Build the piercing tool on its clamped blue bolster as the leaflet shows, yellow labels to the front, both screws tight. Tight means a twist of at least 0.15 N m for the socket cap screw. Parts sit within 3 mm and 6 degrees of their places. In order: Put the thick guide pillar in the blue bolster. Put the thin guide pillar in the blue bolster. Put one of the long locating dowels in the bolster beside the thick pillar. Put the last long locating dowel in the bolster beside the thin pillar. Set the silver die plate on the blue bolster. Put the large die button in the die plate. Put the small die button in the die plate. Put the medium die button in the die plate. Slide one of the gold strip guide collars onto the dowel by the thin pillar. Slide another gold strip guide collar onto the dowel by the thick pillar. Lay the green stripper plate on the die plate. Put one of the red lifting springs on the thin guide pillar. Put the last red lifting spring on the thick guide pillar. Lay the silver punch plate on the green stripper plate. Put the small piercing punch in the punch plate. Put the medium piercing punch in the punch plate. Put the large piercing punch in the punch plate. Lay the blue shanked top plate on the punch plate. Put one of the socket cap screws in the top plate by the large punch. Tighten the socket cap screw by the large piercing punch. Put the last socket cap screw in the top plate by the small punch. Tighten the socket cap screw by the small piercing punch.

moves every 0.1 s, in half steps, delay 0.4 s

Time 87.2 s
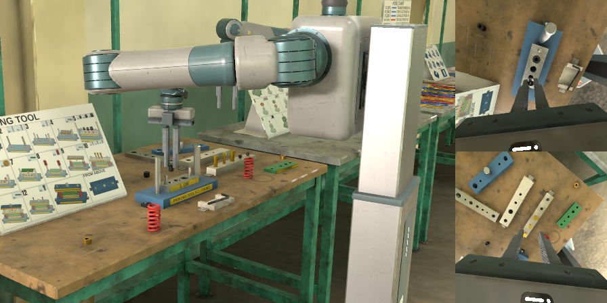C514 R501595761500600500598500481041e577540796 L460625678500600500598500482014e429546599

L501534497
L501526497
L501522497
L501518497
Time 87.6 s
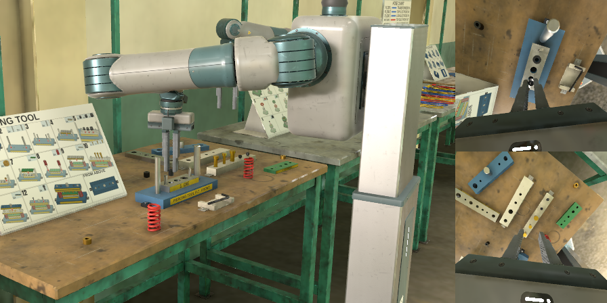C514 R501595761500600500598500481041e577540796 L460629678500600500598500482014e430549599

L502514499
L502508499
hold
L501500497
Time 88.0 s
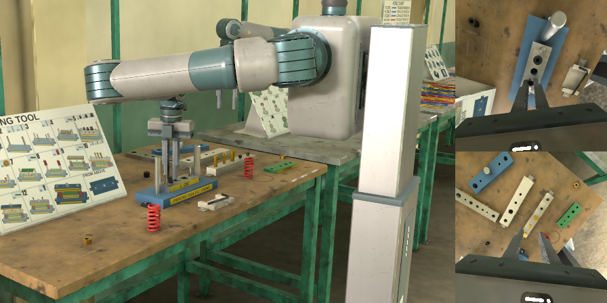C514 R501595761500600500598500481041e577540796 L460634678500600500598500482014e430552599

hold
hold
L501498497500500500530
hold
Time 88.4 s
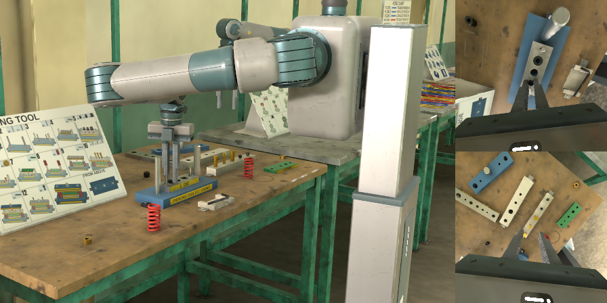C514 R501595761500600500598500481041e577540796 L460636678500600500598500482014e431554600

hold
hold
L501490497
L501476497
L494460514e497472513
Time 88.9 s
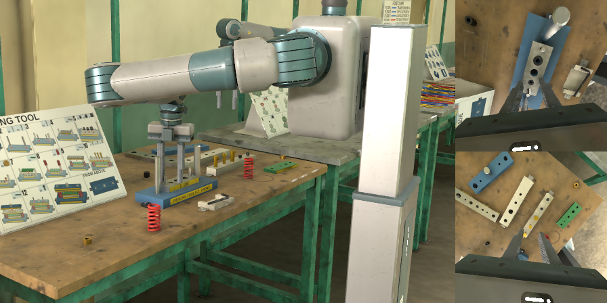C514 R501595761500600500598500481041e577540796 L460636678500600500598500482044e431554600

L481452541e501464538
L464460577
L445480612
L434502633
L430520642
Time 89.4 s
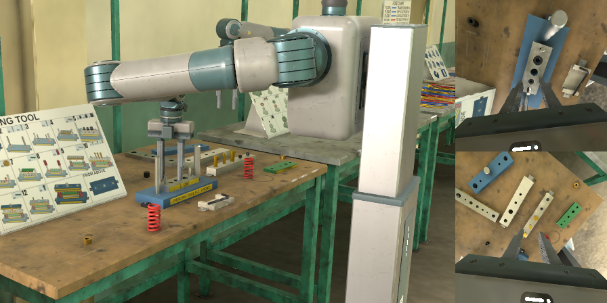C514 R501594761500600500598500481041e577540796 L460634678500600500598500482044e430552600

L429530645
L429534645
L436532632
L446528609
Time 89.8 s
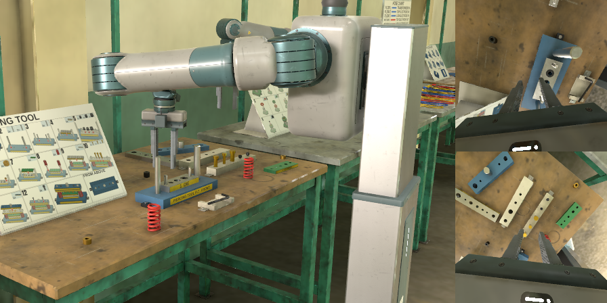C514 R501595761500600500598500481041e577540796 L452630694501600500598499482044e433549612

L462522578
L474514550
L484506526
L492502511
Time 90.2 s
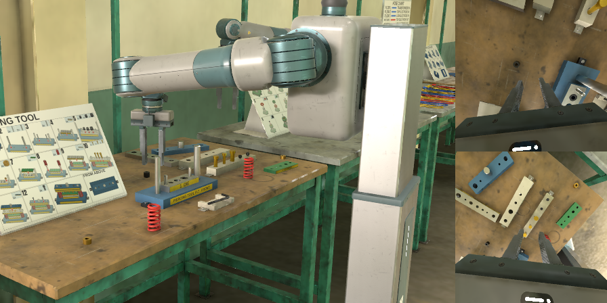C514 R501595761500600500598500481041e577540796 L441635717502600499598498482044e442553633

hold
hold
hold
hold
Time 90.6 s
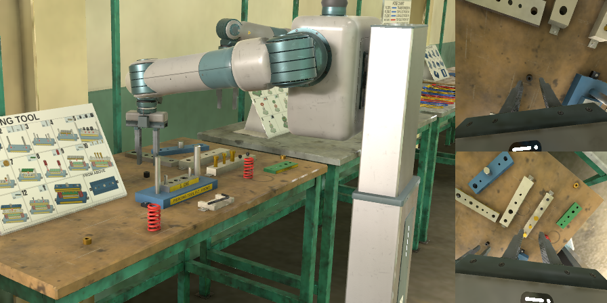C514 R501595761500600500598500481041e577540796 L436638728501600499598499482044e450555645

L501510497
L499522498e513508516
L499532498
L499534498
L501530497
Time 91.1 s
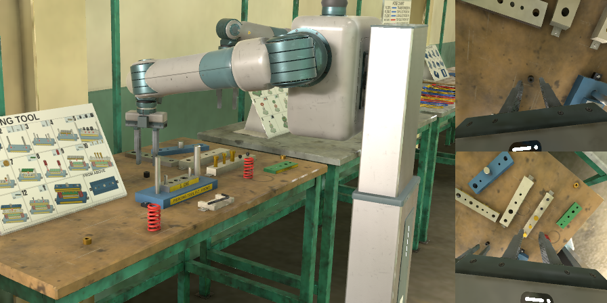C514 R501595761500600500598500481041e577540796 L436638728500600500598500482044e450555645

L501520497
L501510497
hold
hold
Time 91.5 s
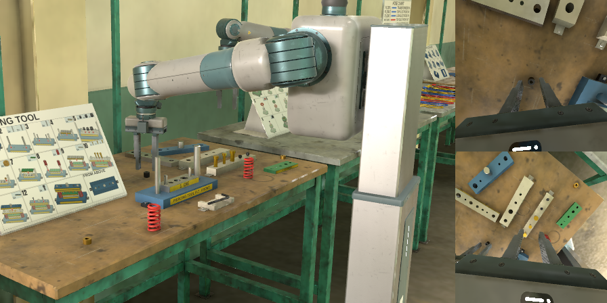C514 R501595761500600500598500481041e577540796 L435643729500600500598500482044e451557647

hold
L503498496500500500460
L503498496500500500460
L503498496500500500460
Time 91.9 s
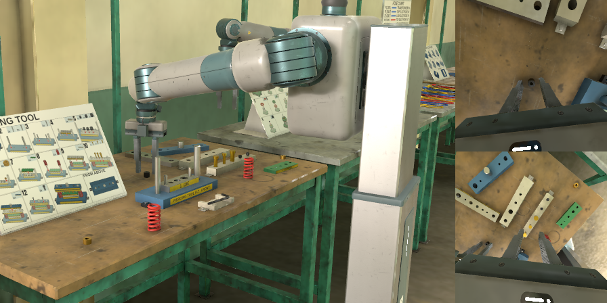C514 R501595761500600500598500481041e577540796 L435645729500600500598500482044e452558647

L501498497500500500481
L501496497
L501484497
L501466497
L502438495
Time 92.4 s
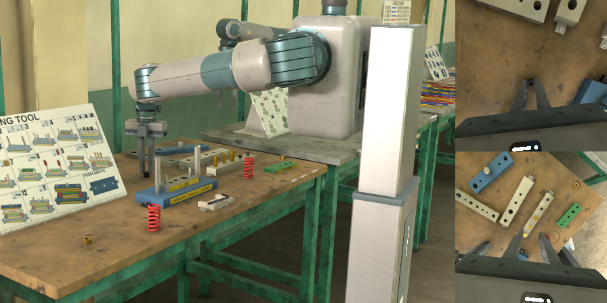C514 R501595761500600500598500481041e577540796 L435645729500600500598500482019e452558647

L507414487
L522408464
L543416435e445452429
L560438403500500500500e436464403
L576458382e438470393
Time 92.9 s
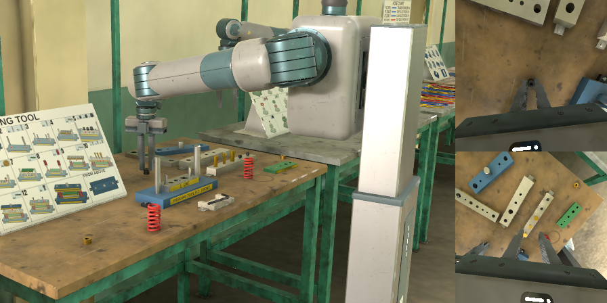C514 R501595761500600500598500481041e577540796 L435642729500600500598500482019e451556646

L585474368
L589486364
L589492364
L586496370
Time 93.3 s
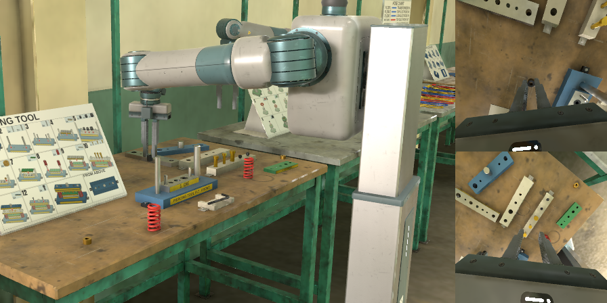C514 R501595761500600499598500481041e577540796 L440628721499600501598501482019e443549636

L574496390
L557498414
L539498441
L525498462
